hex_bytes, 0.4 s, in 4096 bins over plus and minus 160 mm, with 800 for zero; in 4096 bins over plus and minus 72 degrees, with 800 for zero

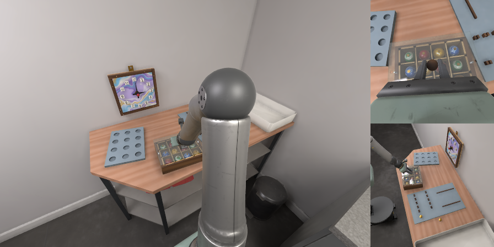R -36 588 576, -20 76 61, 95 0 31, 28. Camera 704, 0 62 78, 100 0 0

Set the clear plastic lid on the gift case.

7EE804818800800800FFF
